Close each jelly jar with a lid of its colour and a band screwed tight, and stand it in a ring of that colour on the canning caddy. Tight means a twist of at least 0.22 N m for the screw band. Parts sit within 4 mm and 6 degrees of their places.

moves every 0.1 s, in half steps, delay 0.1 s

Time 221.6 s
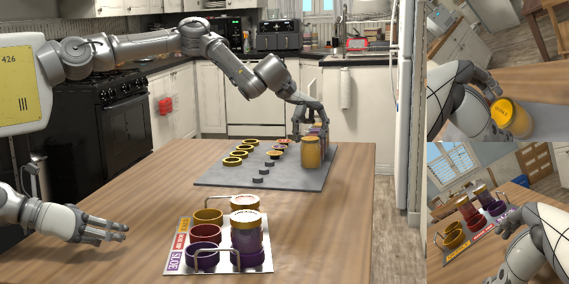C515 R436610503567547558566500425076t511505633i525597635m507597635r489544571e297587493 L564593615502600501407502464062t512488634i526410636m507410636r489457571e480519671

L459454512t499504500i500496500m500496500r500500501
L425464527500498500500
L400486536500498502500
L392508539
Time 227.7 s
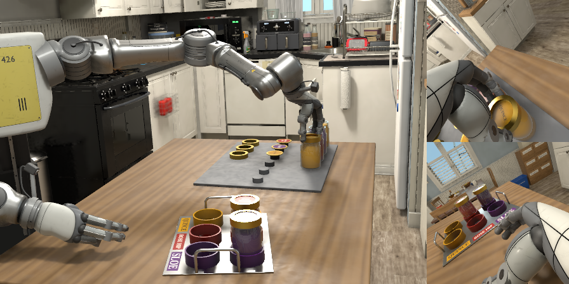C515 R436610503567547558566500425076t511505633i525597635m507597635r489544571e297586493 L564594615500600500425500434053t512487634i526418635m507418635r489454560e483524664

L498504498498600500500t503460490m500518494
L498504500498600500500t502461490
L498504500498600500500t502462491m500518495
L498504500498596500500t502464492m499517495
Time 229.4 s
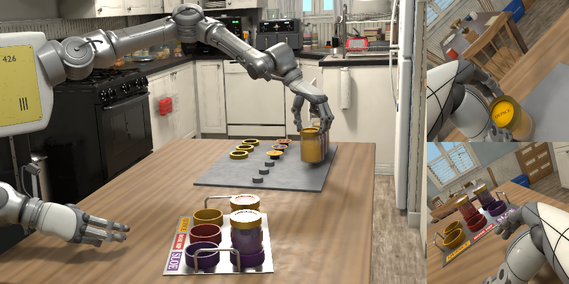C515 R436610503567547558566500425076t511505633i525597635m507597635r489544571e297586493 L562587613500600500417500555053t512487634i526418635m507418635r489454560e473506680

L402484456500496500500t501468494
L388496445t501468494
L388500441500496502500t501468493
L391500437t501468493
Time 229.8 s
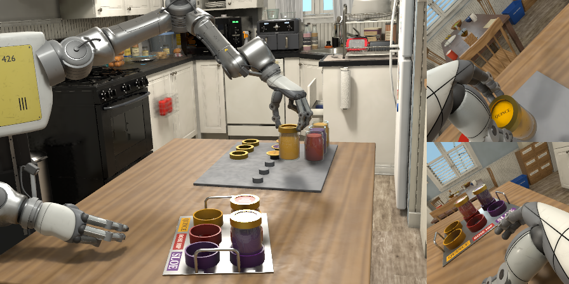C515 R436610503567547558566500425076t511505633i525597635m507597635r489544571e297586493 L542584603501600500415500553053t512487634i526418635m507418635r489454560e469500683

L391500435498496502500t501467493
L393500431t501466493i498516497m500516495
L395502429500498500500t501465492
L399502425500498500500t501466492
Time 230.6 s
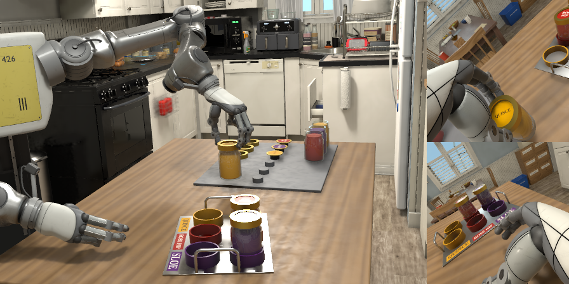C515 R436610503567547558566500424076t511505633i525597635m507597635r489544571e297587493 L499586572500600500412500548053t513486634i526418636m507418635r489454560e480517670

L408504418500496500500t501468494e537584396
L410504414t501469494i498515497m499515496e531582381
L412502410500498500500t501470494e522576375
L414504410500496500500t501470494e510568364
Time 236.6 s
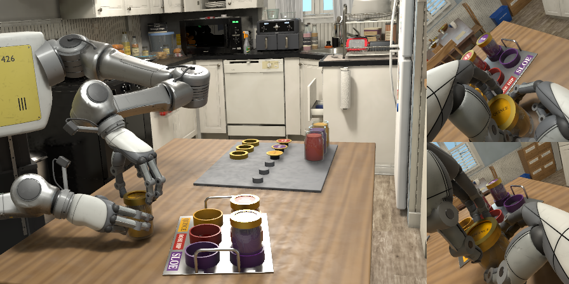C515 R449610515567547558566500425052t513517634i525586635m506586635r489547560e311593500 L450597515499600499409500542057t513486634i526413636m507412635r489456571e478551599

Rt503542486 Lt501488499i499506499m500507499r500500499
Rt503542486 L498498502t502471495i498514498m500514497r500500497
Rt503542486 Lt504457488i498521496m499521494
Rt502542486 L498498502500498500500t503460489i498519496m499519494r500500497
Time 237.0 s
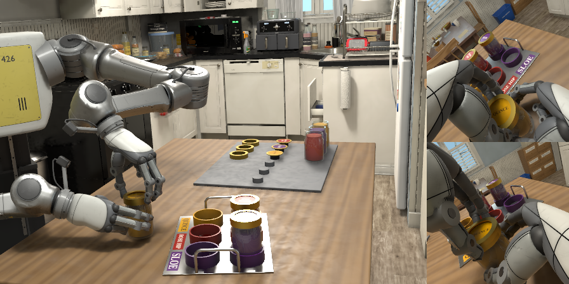C515 R449610515567547558566500425052t513518634i525586635m506586635r489547560e311593500 L450597515500600500409500542054t513484634i526415636m507414635r489456569e478551599

Rt502542486 Lt503464491m499519495r500500497
Rt502542486 L498498502t502470493i498517497m500516496r500500497
Rt502542486 Lt502476495i498513498m500513497r500500497
Rt502542486 Lt501483497i499509499m500510498r500499497
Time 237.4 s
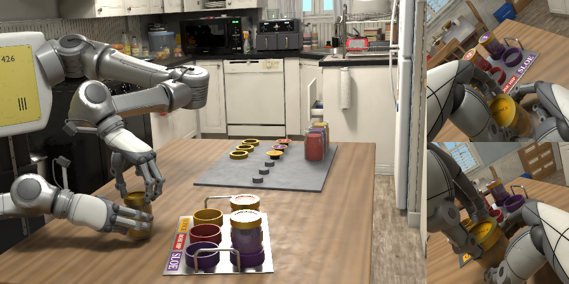C515 R449610515567547558566500425052t513517634i525586635m507586635r489547560e311592500 L450597515500600500409500542053t513484634i526416635m506414635r489456566e478551599

Rt502542486 Lt500487498i499507499m500507499r500499497
Rt502542486 L498498502500512500500t500492499i499504499m500505499r500499497e506488506
Rt502542486 L498498502500536500500t500492500i499504500r500499498
Rt502543486 L498498502500562500500t500488499i499506500m500507499
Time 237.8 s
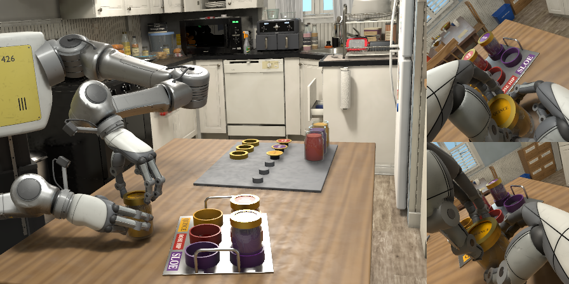C515 R449610515567547558566500424052t513517634i525586635m506586635r489547560e311593500 L450597515500600500415500552055t513485634i526415635m506414635r489455562e480548602

Rt502543486 L498498504500584500500t501481497i499509499m500509498r500499499
Rt502543486 L498500504500598500500t502473495i499513498m500513497e529462579
Rt502543486 L498500504498602500500t502474495
Rt502543486 L498498502498604502500t501476495
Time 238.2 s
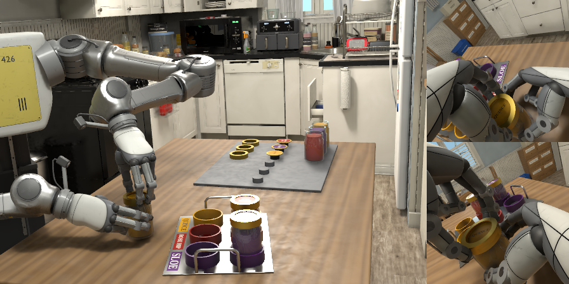C515 R449610515567547558565500424052t513517634i525586635m506586635r489547560e311593500 L450597515501600501458499591054t513484634i526415635m506414635r489454561e485541617

Rt502543486 L498498502500604502500t501478496i498511498m500512497
Rt502543486 L498500502500600502500t501479497i498511499m500511498r500499499e506422504
Rt502543486 L498500502498590502500t501480497i498510499
Rt502543486 L500498500498584502500t501481497m500510498
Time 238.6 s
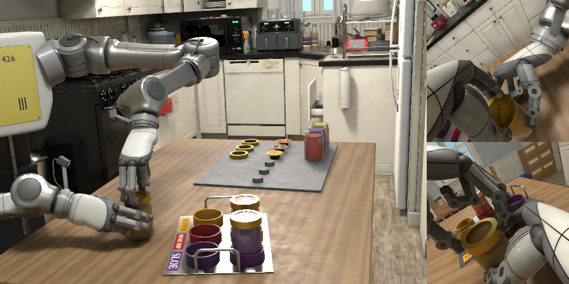C515 R449610515567547558565500424052t513517634i525585635m506586635r489547560e311592500 L450598516501600501531499595054t513484634i526415635m506414635r489454560e487527620

Rt501543486 L500498500500582500500t501481497e494500458
Rt501543486 L498498500500584500500t501482498i499509499
Rt501542486 L496498502502590500500t500482498
Rt501543486 L496498500502598500500t500482498
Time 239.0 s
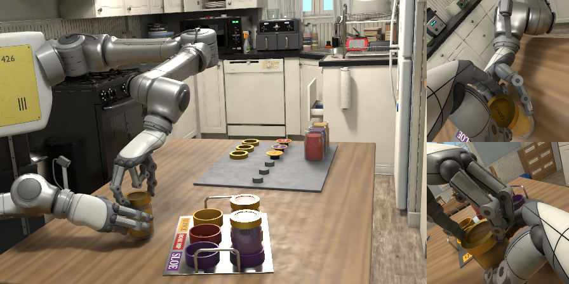C515 R449610515567547558565500424052t513517634i525586635m506586635r489547560e311593500 L450598516501600499581500559054t513485634i526415636m506414635r489453560e485529611

Rt501543486 L496498500502594500500t500491499i499505499m500505499
Rt501543486 L496498500502578500500t500499500i499500500m500500501e471520425
Rt501543486i499477495 L496498502502552500500t500500499i500499500m500499500
Rt501543486 L496498502502524500500t500500499i500499500m500499500
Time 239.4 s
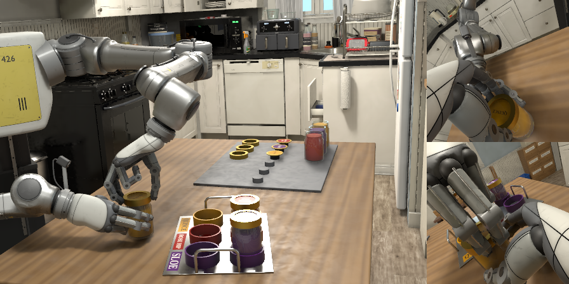C515 R449610515567547558565500424052t513517634i525586635m506586635r489547560e311593500 L450598516500600499600500501056t513486634i526415635m506413636r489453560e480533597

Rt501543486 L496498502502494500500t500500499i500499500m500499499
Rt501543486 L496498502500464500500t500501500i500498500m500499500e511494527
Rt501543486 L498498502500436498500t499504501i500495500m500495500r500500501
Rt501543486 L500496502500412498500t499506501i500493500m500493500r500502505
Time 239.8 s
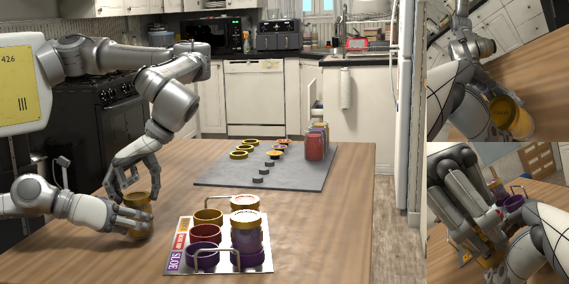C515 R449610515567547558566500424052t513517634i526585635m507586635r489547560e311593500 L450598515500600500598500521061t512489634i526412635m506411635r489453560e482532603

Rt501543486 L500498502500402500500t499504500m500495500e523472573
Rt501543486m500480495 L498498502498406500500r500501506
Rt501543486 L498496500498410500500t500499500r500501506
Rt501543486e502498498 L494496500498416500500r500501505e508502542
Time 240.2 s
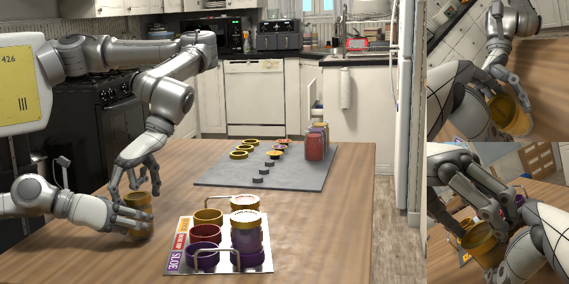C515 R449610515567547558566500424052t513517634i526585635m507586635r489547560e311592500 L450598516501600502567498574070t512493634i526407635m506406635r489455566e486525616

Rt501543486e502498498 L492498502496418502500r500501504e506558538
Rt501543486 L494498502496412500500r500501502e501590528
Rt501543486 L498498502498402500500
Rt501543486 L496498498498398498500
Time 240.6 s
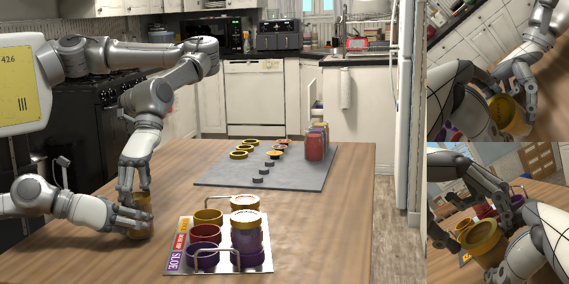C515 R449610515567547558566500424052t513517634i526585635m508586635r489547560e311592500 L450598516499600501500499600069t512492634i526407635m506406635r489457571e486538622

Rt501543486 L496498498498396498500
Rt501543486 L496498498498396498500m501500500e477548431
Rt501543486 L498496498498398498500m501501500e472528413
Rt501543486 L498496500500410496500t501497500i500504500m500504500
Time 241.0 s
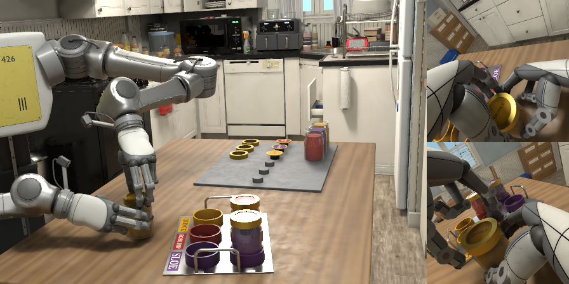C515 R449610515567547558566500424052t513517634i526585635m508586635r489547560e311592500 L450598515498600500437499578069t512492634i526407635m507406635r489457571e482548609

Rt501543486 L496496500502426496500t501493500i500505500m500505500e471518427
Rt502543486 L496496500500454498500t501491500m500505500
Rt502543486 L498496502500480498500t501496500i500505500m500505500
Rt502542486 Lt500501500i500505500m500505500
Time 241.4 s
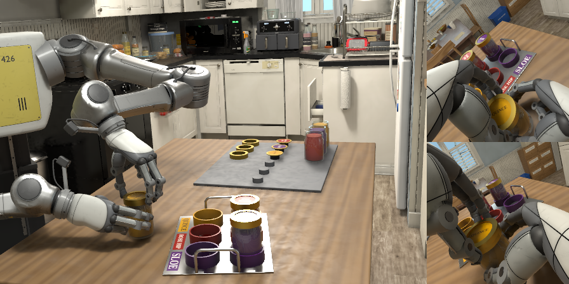C515 R449610514567547558566500424052t513517634i527585635m508586635r489547560e311592500 L450598515499600499410500543059t513486634i526411635m507411635r489457571e478551600

Rt502542486 L498498502t500498500i500501500m500501500
Rt502543486 Lt501480497i499507499m500507498r500500498
Rt502543486 Lt503463492i499514498m500514496r500500497
Rt502543486 L498498500500508500500t504457487i498520496m499519494r500500497
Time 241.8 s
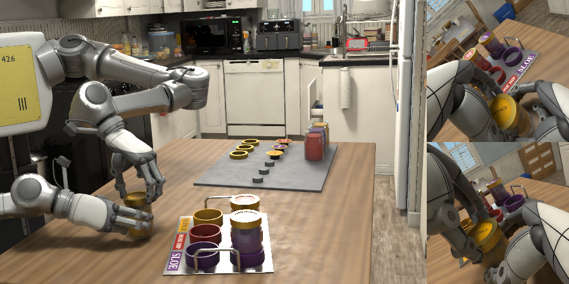C515 R449610515567547558566500424052t513517634i527585635m508586635r489547560e311592500 L450598515500600500409500542055t513485634i525414635m507414635r489457570e478551599

Rt502542486 L498498500500530500500t504459488m499519495r500500497
Rt502542486i497476495 L498498500500556498500t504457487i498523496m499522494r500500497
Rt502542486 L498498502500580500500t504457487r500500497
Rt502542486m499479494 L498498502500596500500t504457486r500499497e531460577
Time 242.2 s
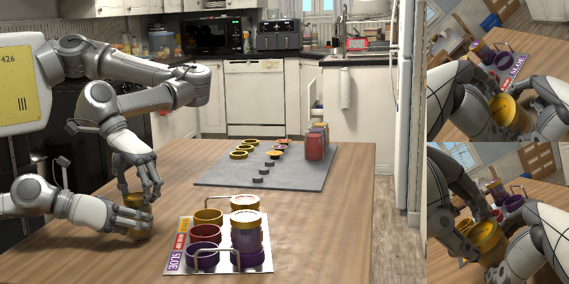C515 R449610514567547558565500424052t513518634i526586635m508586635r489547560e311592500 L450598515500600500425500566053t513483634i526415635m506414635r489457566e482548608

Rt502542486 L498498500498600500500t504457486r500499497
Rt502542486 L498498500498602502500t504457486r500499497
Rt502542486 L498498500498602502500t504457486r500499497
Rt502542486 L496498498498600502500t504457486
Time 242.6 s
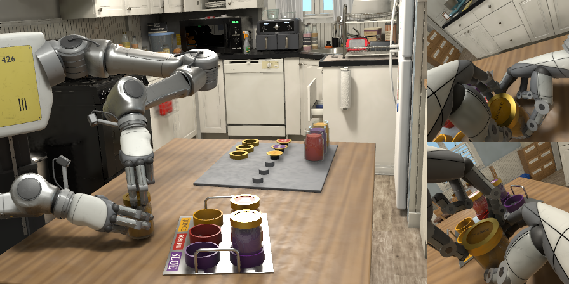C515 R449610515567547558565500424052t513517634i526586635m508586635r489547560e311593500 L450598515500600501490499599053t513483634i526415635m506414635r489455562e486537621

Rt502542486 L496498498498594502500t504457486r500499498e503424484
Rt502542486 L496498498498586502500t504457486r500498499
Rt502542486 L496498498498584500500t504457486
Rt502542486 L496498500500584500500t504457486
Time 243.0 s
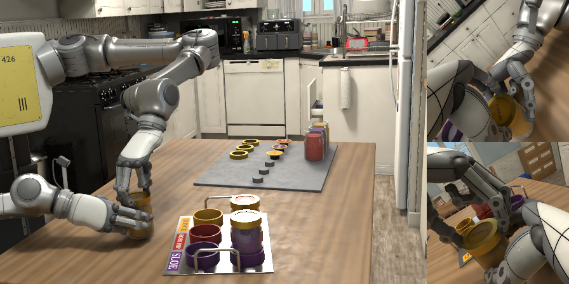C515 R449610514567547558565500424052t513518634i526586635m508586635r489547560e311593500 L450598515501600501555499584053t513483634i526415636m506415635r489454560e486525616

Rt502542486 L494496500500588502500t504457486
Rt502542486 L492496500500596502500t504457486i497522495
Rt502542486 L492496500500594502500t504457486
Rt502543486 L492496502502578502500t504457486m501521494
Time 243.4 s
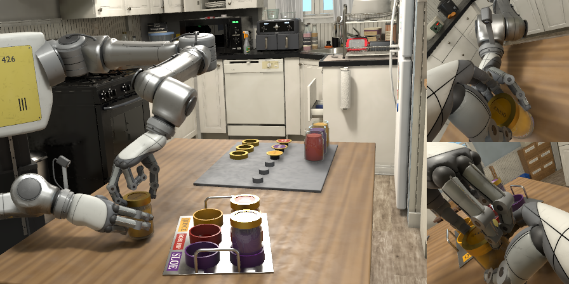C515 R449610514567547558565500424052t513517634i526585635m508586635r489547560e310593500 L450598515501600499595499531053t513484634i526415635m506415635r489453560e483531603

Rt503543486m499480495 L492496502502556500500t503457486e477508441
Rt503544486i498478496 L492496502502530500500t503457486m501520494
Rt503543487i498479496m499482496 Lt503457487m500518495
Rt502542487i498480496m500483496 Lt503458487
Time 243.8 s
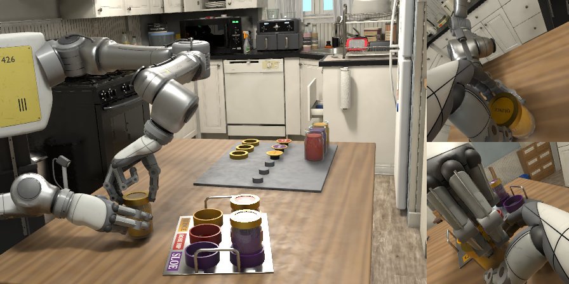C515 R449610515567547557565500424052t513516634i526584635m507585634r489547560e310594501 L450598515500600500600500500052t513483634i525415635m506417635r489453560e480532596

Rt502541488i498481497m500484497 L496496504500502500500t503458487m500517495
Rt502540489 Lt502459488i498521496m501516495
Rt502540489 Lt502460489
Rt501523496i499490499m500491499 Lt502461489
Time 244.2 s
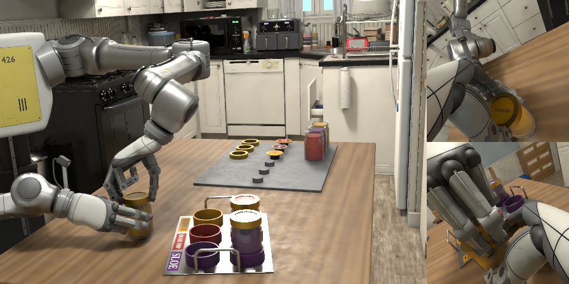C515 R449610515567547557565500424053t513516634i526584635m507585635r489547560e310594501 L450598515500600500600500500052t513483634i525415635m506417635r489453560e480532597

Rt500502500i500499500m500499500 Lt502461489i499520496
R498498500500496500500t500500499i500501500m500501500 Lt502461489m500515496
Lt502460489m500516496
R490498494t500501500i500502500m500501500 L496488502t502461489
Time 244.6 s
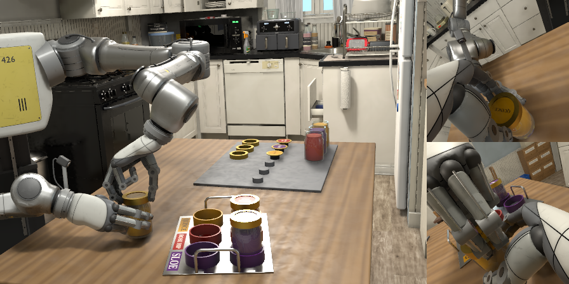C515 R449610515567547558566500424057t512513634i526585635m508586635r489547560e311593500 L449598515500600500600500499052t513483634i526415635m507417635r489453560e480532596

R475498481t500501500i500502500m500501500 L498466502500500500500t502461489
R459498470500500500500t500497500i500505500m500505500 L512450503500494500500t501462489m500515496
R452498464t499493500i500508500m500508500r500498505e457476474 L540446506500482500500t501462490
R452498464t499492500i500510500m499511500r500497507 L572458507500472500500t501462490
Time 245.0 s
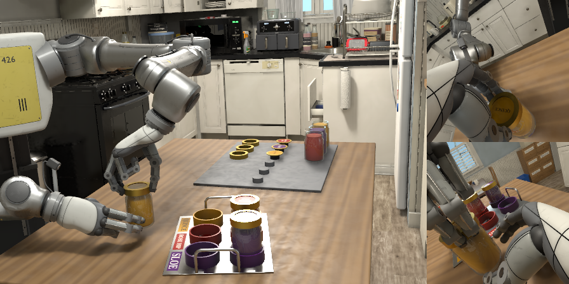C515 R442610509567547558566500424064t512510634i526590635m508590635r489546561e304590496 L453590516500600500600500505052t513483634i526415635m507417635r489453560e481528599

R457498466t499494500i500509500m499510500r500497507 L598470508500468500500t501461489
R469500475i500505500m499505500r500499506 L610482509500466500500t501461489e509492518
R484500489t500499500i500501500 L614486509500464500500t501462489e505494516
R494498500i500499500m500498500r500500503 L614488509500464498500t501461489i497521496m500516495e504496506
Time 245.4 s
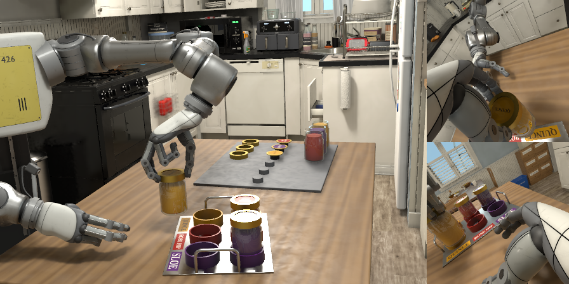C515 R436610503567547558566500425078t511505634i526598635m507599635r489544570e297587493 L477586517499600500595501530052t513483634i526415635m507417635r489453560e483526606

L612490511500464498500t501461489e500496500
Rt500501500i500499500 L612490511500464498500t501461489
L610492509500466498500t501461489
L592500508500470498500t501461489
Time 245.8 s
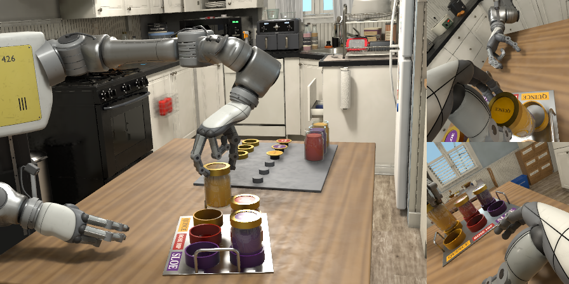C515 R436610503567547558566500425076t511505634i526597635m507597635r489544571e297587493 L502585519499600500584501554052t513483634i526415635m507417635r489453560e483526606

L560510505500478498500t501460489
L528514503500488498500t501460489
L506508502t501460489
L496502500500498498500t501461489
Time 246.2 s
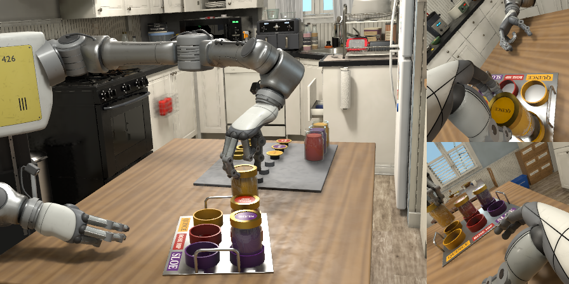C515 R436610503567547558566500425076t511505634i526597635m507597635r489544571e297587493 L511588520499600500577501563052t513483634i526415635m507417635r489453560e483528604

Lt501461489
L496496502500500498500t501461489
Lt501461489
Lt501461489
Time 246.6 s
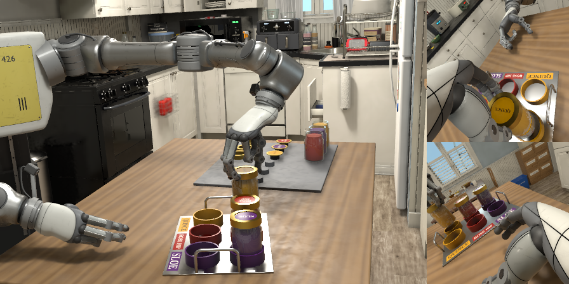C515 R436610503567547558566500425076t511505634i526597635m507597635r489544571e297587493 L511588520500600500577500564052t513483634i526415635m507417635r489453560e483528604

Lt501461489
Lt501461489
L492494502t501461489
Lt501461489
L494494502t501461489
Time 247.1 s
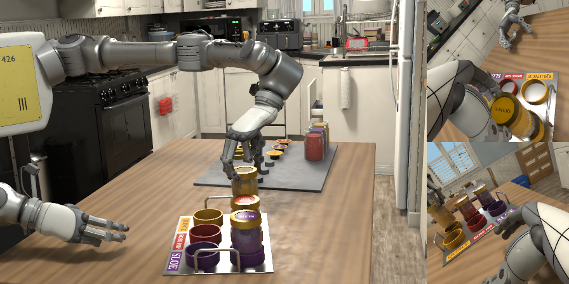C515 R436610503567547558566500425076t511505634i526597635m507597635r489544571e297587493 L511588520500600500577500564052t513483634i526415635m507417635r489453560e483528604

Lt501461489
Lt501461489
Lt501461489
L498504502502500502500t501461489
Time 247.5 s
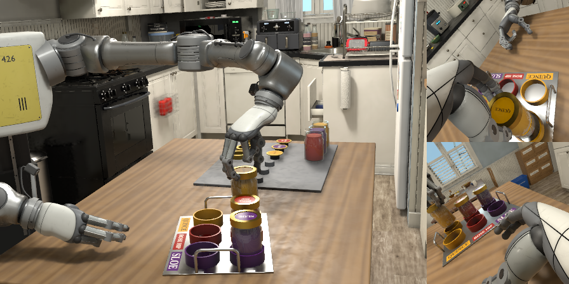C515 R436610503567547558566500425076t511505634i526597635m507597635r489544571e297587493 L511588520500600500577500564052t513483634i526415635m507417635r489453560e483528604

L500516502504500502500t500461489
L498524502504500502500t500461489
L496524502t500461489
L496522504t500461489
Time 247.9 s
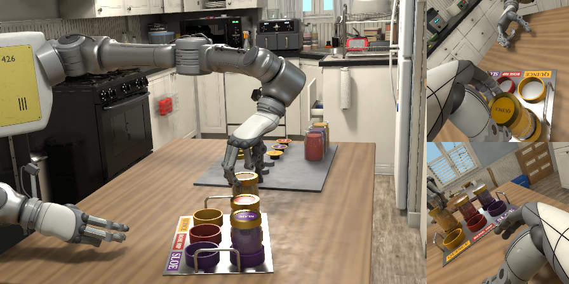C515 R436610503567547558566500425076t511505634i526597635m507597635r489544571e297587493 L511594520498600502577500564052t513483634i526415635m507417635r489453560e482531601

L496520504t500468492i498517497m500513497e493510482
L494512502t500488498i499507499m500505499
L494502500t500501500i500499500m500499500
L496498502
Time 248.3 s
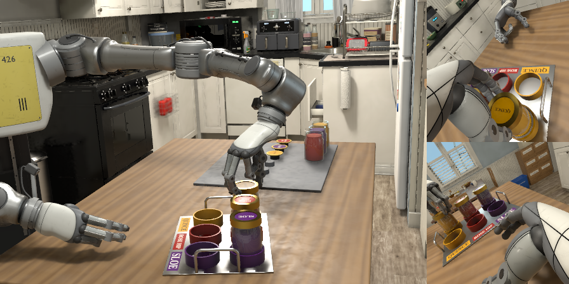C515 R436610503567547558566500425076t511505634i526597635m507597635r489544571e297587493 L511597520498600502577500564054t513485634i526414635m507416635r489453560e482532600

Li500499500
Lt500499500i500499500m500499500
Lt500501500i500498500m500498500
Lt499506500i500494500m500494500r500501503
Lt499509500i500491500m500490500r500501505
Lt499506500m500492500r500501506
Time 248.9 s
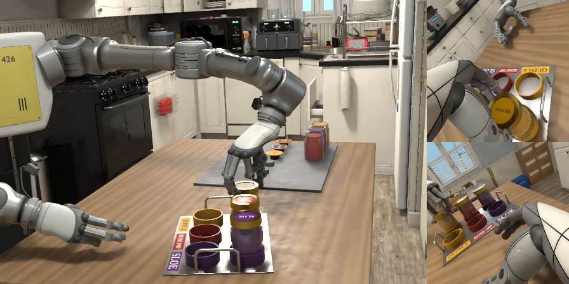C515 R436610503567547558566500425076t511505634i526597635m507597635r489544571e297587493 L511597520498600502577500564063t512489634i526409636m507411635r489454562e481532600

Lt500502500i499497500m500497500r500501506
L494486502t500499500i499501500r500501505
L494462502500496500500i500503500r500502504
L499450514500486500500t501497500i500502500m500503500r500502503
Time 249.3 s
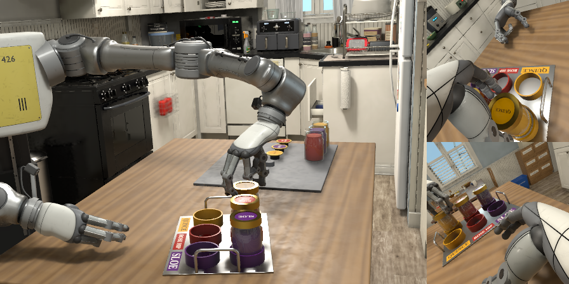C515 R436610503567547558566500425076t511505634i526597635m507597635r489544571e297587493 L511595520498600502577500564072t512493634i525405636m507406635r489455569e482530601

L506462540498472500500t501497500i500504500m500503500
L517478575498458500500t500490500i500504500m500505500r500501500e529472615
L525490605498444500500t500499500i500501500m500501500r500500501e524466647
L529498621498436500500t500498500i500501500m500501500e509460659
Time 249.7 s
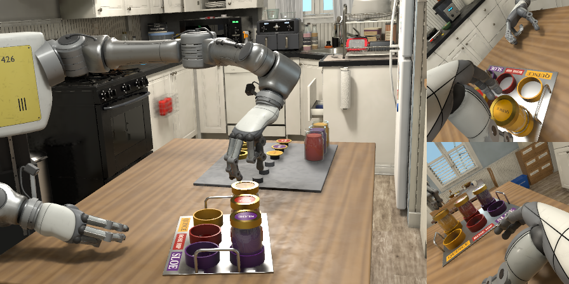C515 R436610503567547558566500425076t511505634i526597635m507597635r489544571e297587493 L514588531498600502559500581062t512487634i526409636m507410635r489457571e487523627

L528502627498434500500t500503500m500499500e495456648
L529502625498432500500
L529504625500432500500
L529504623500434500500
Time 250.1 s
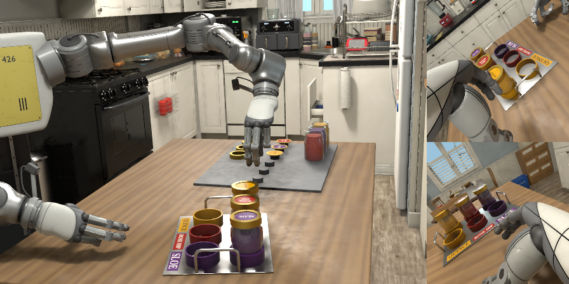C515 R436610503567547558566500425076t511505634i526597635m507597635r489544571e297587493 L521589558498600500512501599063t512488634i526409636m507409635r489457572e483513658

L531504623498434500500
L531504623498434500500
L529506623500434500500
L529506623500434500500
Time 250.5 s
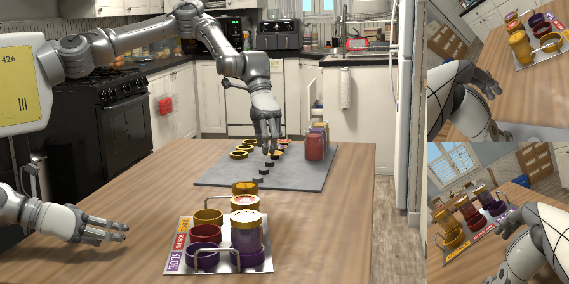C515 R436610503567547558566500425076t511505634i526597635m507597635r489544571e297587493 L528591585499600498463501593064t512489634i526409636m507409635r489457572e473504678

L529506623500432500500
L529506623500432500500
L529506621500434498500
L529506621500434498500
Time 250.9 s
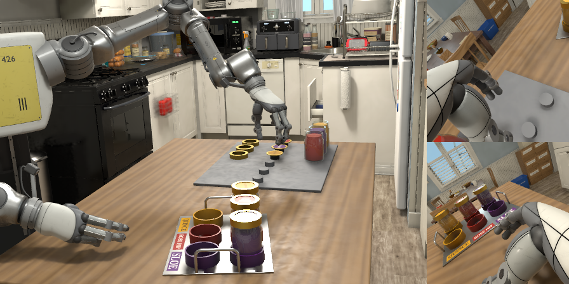C515 R436610503567547558566500425076t511505634i526597635m507597635r489544571e297587493 L535593615500600498419501559064t512489634i526409636m507409635r489457572e464497688

L531506621500432498500
L531506621500432498500e481496521
L531506621500434498500
L531508621500434500500
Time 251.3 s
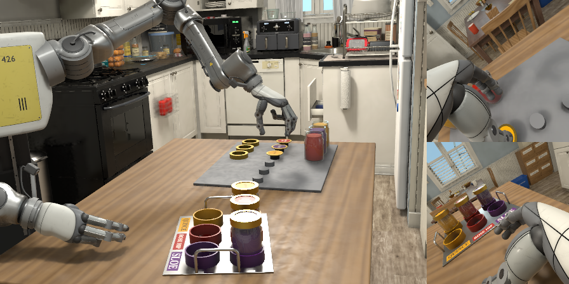C515 R436610503567547558566500425076t511505634i526597635m507597635r489544571e297587493 L541595639502600498402502518064t512489634i526409636m507409635r489457572e459494693

L531508623502432500500
L531510621502432500500
L529510617502434500500
L526514601504442500500
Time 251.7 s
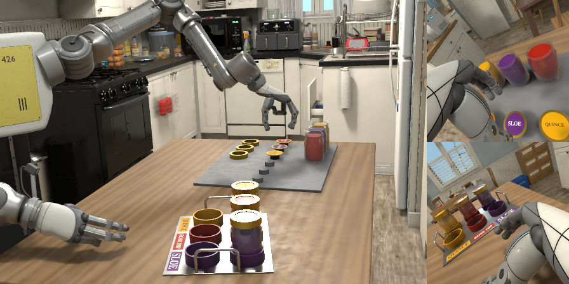C515 R436610503567547558566500425076t511505634i526597635m507597635r489544571e297587493 L548597665502600499405501469064t512489634i526409636m507409635r489457572e459494693

L517516569504458498500
L508516534502474498500
L501512512
L498506502
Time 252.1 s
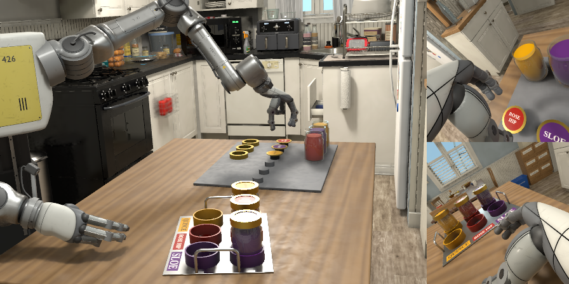C515 R436610503567547558566500425076t511505634i526597635m507597635r489544571e297587493 L552601679502600501417502445064t512489634i526409636m507409635r489457572e462497691

hold
hold
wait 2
L498498498
hold
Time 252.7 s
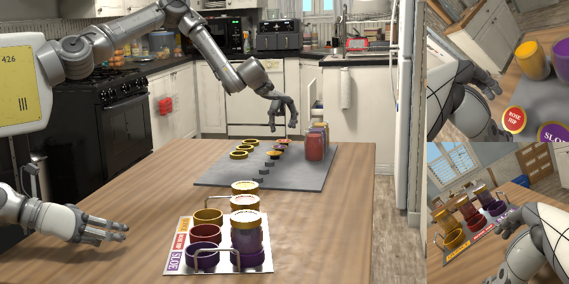C515 R436610503567547558566500425076t511505634i526597635m507597635r489544571e297587493 L552601679502600501417503445064t512489634i526409636m507409635r489457572e462497691

L498498498
hold
hold
L498496502
L498506502
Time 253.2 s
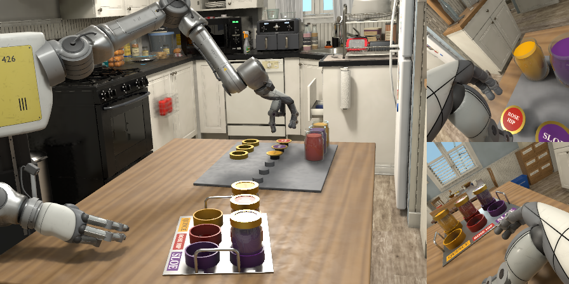C515 R436610503567547558566500425076t511505634i526597635m507597635r489544571e297587493 L552602678502600501417503445064t512489634i526409636m507409635r489457572e463497691

L498530502
L500546502
L500546502
L498534500t501497500i500503500m500503500
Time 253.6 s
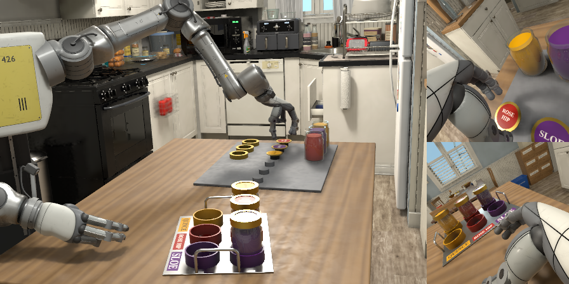C515 R436610503567547558566500425076t511505634i526597635m507597635r489544571e297587493 L552610678502600501417502445064t512489634i526409636m507409635r489457572e466501688

L496518500t501495500i500506500m500505500
Li500505500m500505500
Lt501496500i500505500m500505500
Lt501496500i500505500m500505500
